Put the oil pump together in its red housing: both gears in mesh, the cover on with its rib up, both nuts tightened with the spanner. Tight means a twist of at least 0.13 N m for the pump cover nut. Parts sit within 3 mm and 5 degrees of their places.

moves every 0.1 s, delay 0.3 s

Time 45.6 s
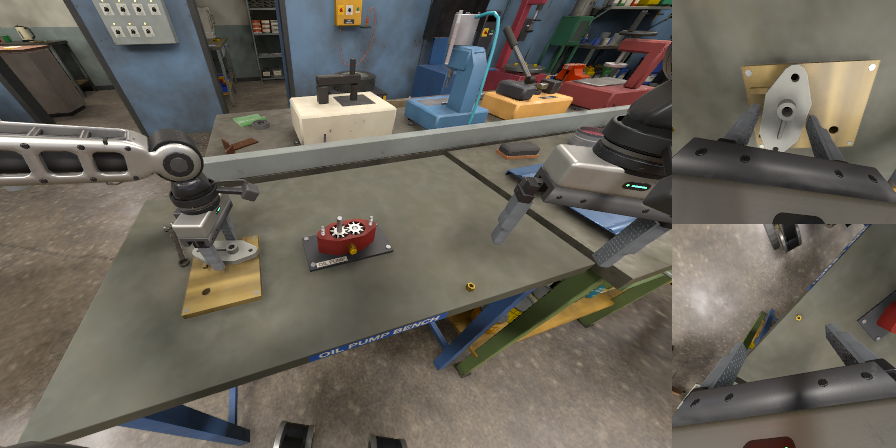C543 R572558297500600500405500531110e625528254 L444592323500600500502500400066e389517281 E507543

L500500500500501500490
L500500500500500500490
L500500500500500500500
hold
hold
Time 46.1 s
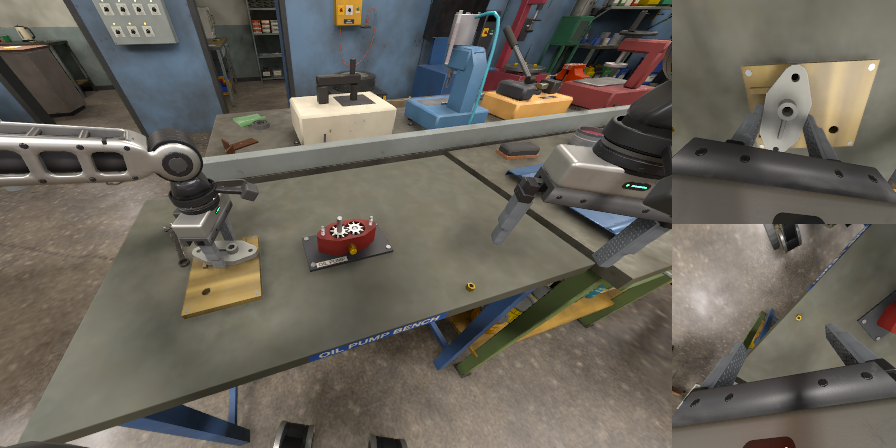C543 R572558297500600500405500531110e625528254 L444592323500600500501500400055e389517280 E507543

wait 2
R500507500 L500488500e499493497
R500514500 L500475500e499489495
R501516499 L501461501e499487494
R500514499 L503455501500501500500e500486495
R500508499 L509457501500504500500e505484500
R500503500 L516466502500507500500
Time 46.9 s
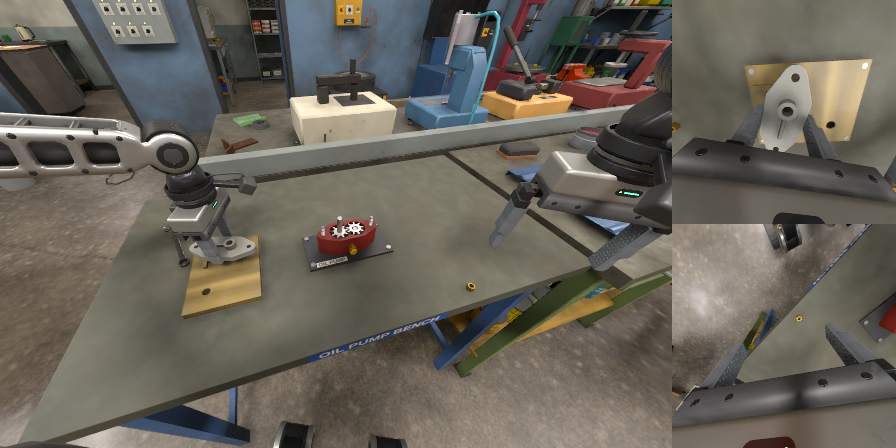C543 R573561297500600500405500531110e625529254 L444587323500600500501500400055e389515279 E507543

L526477504500511500500
L534487506500514500500
L540496507500516500500
L544500507500518500500
L545501507500519500500e536492525
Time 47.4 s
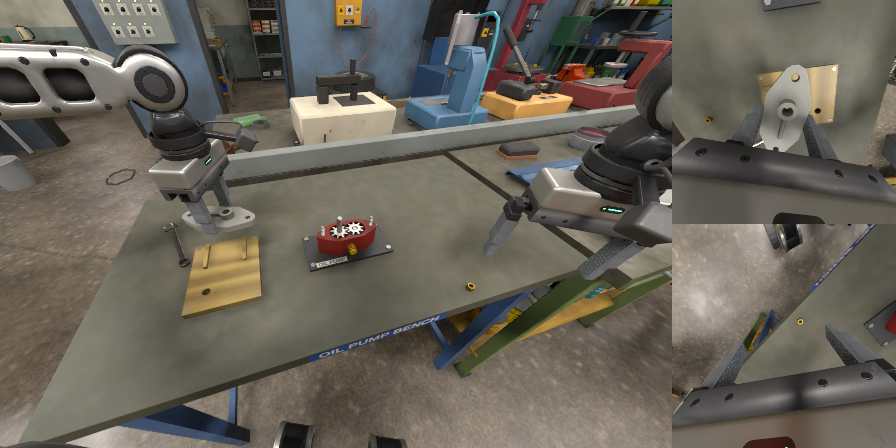C543 R573564297500600500405500531110e626530253 L450567324500600500492500400055e392507281 E507543

L545501507500519500500e536493522
L545501507500518499500e537496521
L545501507500518499500
L545501508501518500500
L545501507501519500500
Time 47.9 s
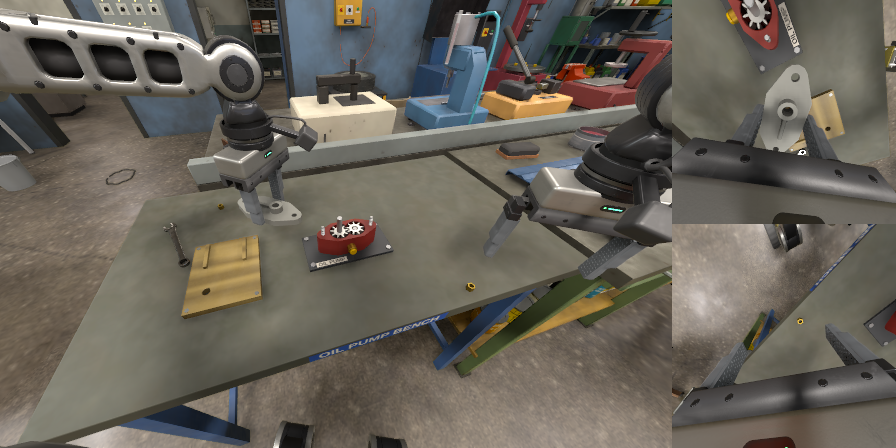C543 R573564297500600500405500531110e626530253 L473567328499600499460499408055e410503294 E507543

L544501507500518500500
L541501507500517499500
L533501505500514499500e531503506
L523501503501513500500e522502503
L511499502501526500500e511503502
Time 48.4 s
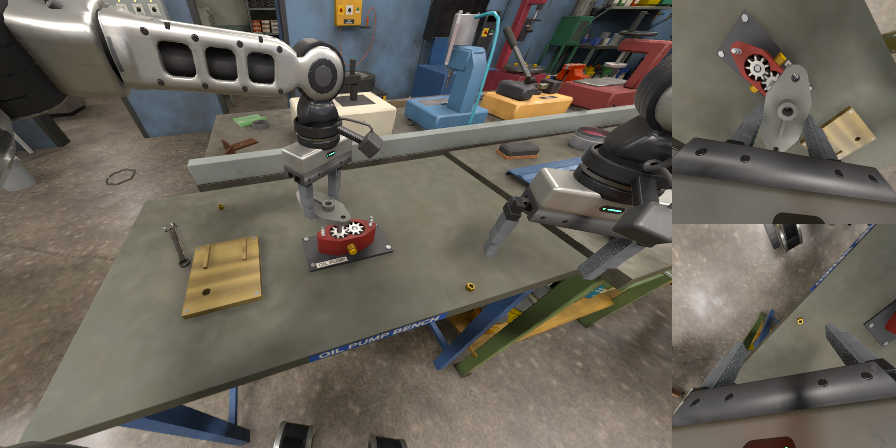C543 R573565297500600500405500531110e626530253 L497568332499600500432499427055e431504304 E507543

L503499501500542500500e502506502
L500500501500551499500
L499500500500553500500e498506502
L500500500500553500500
L500500499500553500500
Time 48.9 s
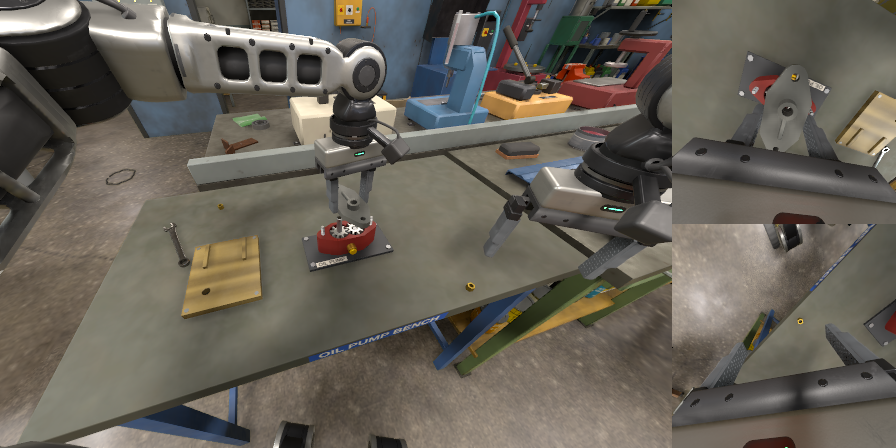C543 R573564297500600500405500531110e626530253 L508568333500600500404500474055e441508306 E507543

L500500500500552500500
L500499500500552500500e500504501
L500499500500553501500
L500500500500550500500
L500505500500531500500
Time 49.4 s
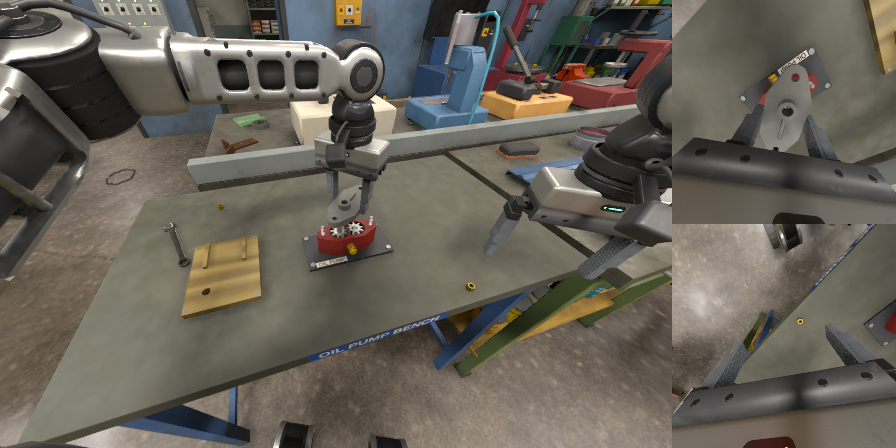C543 R573564297500600500405500531110e626530253 L508568333500600500418500557055e440511307 E507543

L499509500500512500500
L500508500
L500505500
hold
L500501500
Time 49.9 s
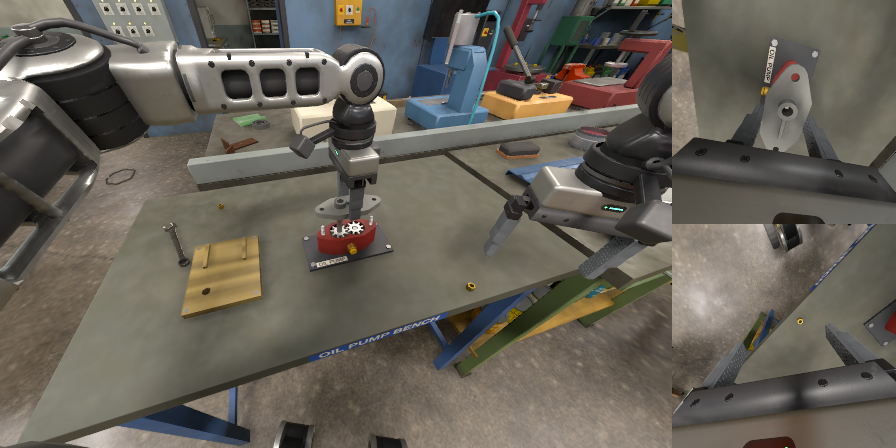C543 R573564297500600500405500531110e626530253 L508569333500600500471500596055e440514308 E507543

hold
hold
hold
L500504500
L500509499e499500500
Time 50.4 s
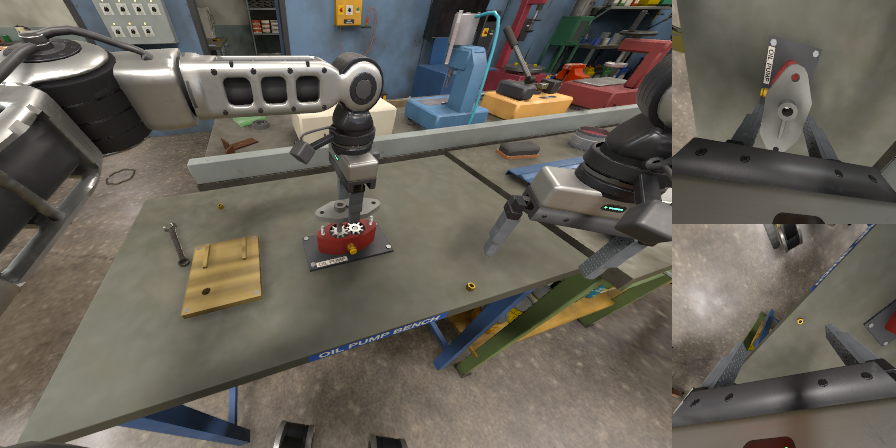C543 R573564297500600500405500531110e626530253 L508571333500600500471500596055e440515308 E507543

L500512499
L500511500
L500511500
L500511500
L500512500
L500512500
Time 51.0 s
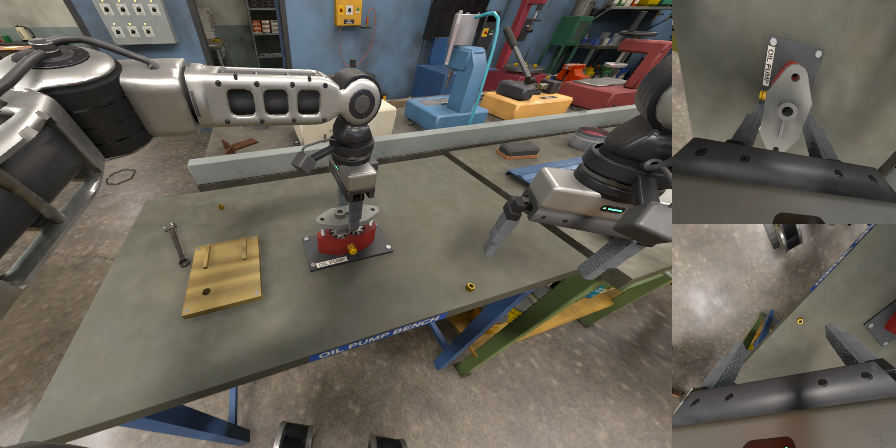C543 R573564297500600500405500531110e626530253 L508576333500600500471500596055e440516309 E507543

L500511500
L500510500
L500506500
hold
hold
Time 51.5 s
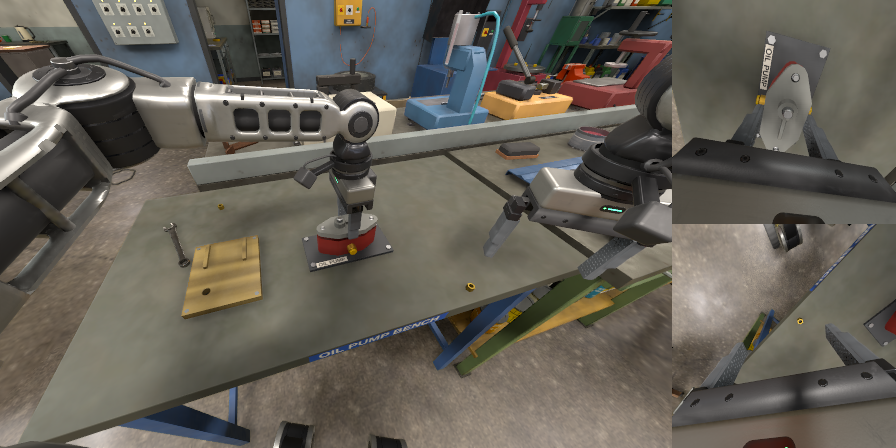C543 R573564297500600500405500531110e626530253 L508582333500600500471500596055e440520309 E507543

L500502500500500500511
hold
hold
hold
R498502504500500500468 L500493500
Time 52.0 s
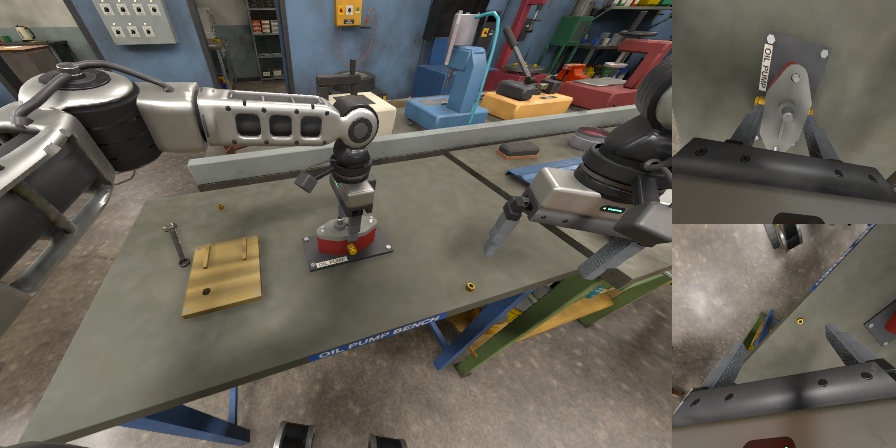C543 R573564297500600500405500531110e626530253 L508584333500600500471500596066e440520309 E507543

R494507511 L500482500
R490515516500500500460 L497471501500499500500
R488522518500500500465 L493464503500497500500e495481496
R489528516500500500467 L484468507500494500495e489482495
R493531512 L471480512500489500500e477490494
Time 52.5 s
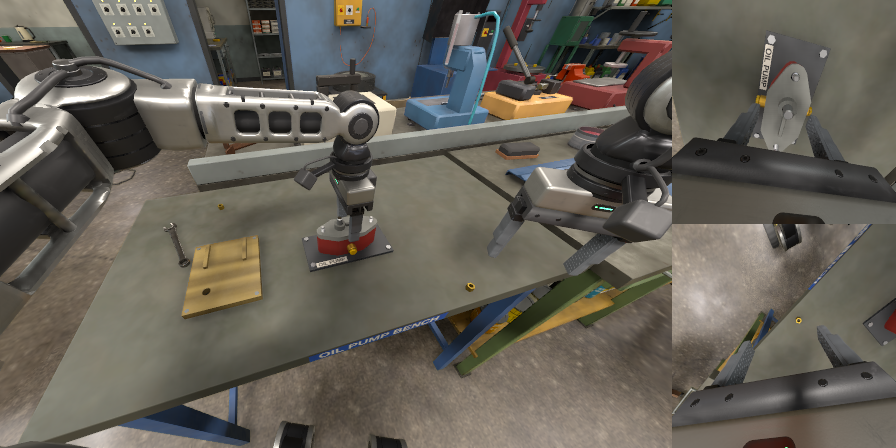C543 R572566299500600500405500531078e625531255 L508581333500600500471500596066e440519309 E507543

R496530506 L458492516499485500496e468497493
R498525502 L452498519500483500500
R499518500 L451501519500482500495
R500510500 L450501520500482500500
R500504500 L450502520500482501496
